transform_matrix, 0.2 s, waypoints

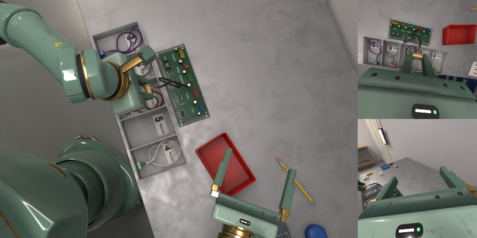R 467 -380 321, 95 28 -14, 30 -95 13, 110. L 467 -102 229, 29 -24 -93, -60 -80 2, 24. Camera 397 -238 870, 9 6 -99, 59 -81 1
right matrix: 0.099 0.295 0.950 0.467 0.170 -0.946 0.276 -0.380 0.980 0.134 -0.144 0.321; gripper: 0.110
left matrix: 0.747 -0.597 0.294 0.467 -0.546 -0.802 -0.240 -0.102 0.379 0.019 -0.925 0.229; gripper: 0.024

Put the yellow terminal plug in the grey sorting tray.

right matrix: 0.099 0.295 0.950 0.467 0.170 -0.946 0.276 -0.380 0.980 0.135 -0.144 0.321
left matrix: 0.742 -0.610 0.278 0.419 -0.560 -0.792 -0.243 -0.110 0.369 0.025 -0.929 0.227; gripper: 0.000
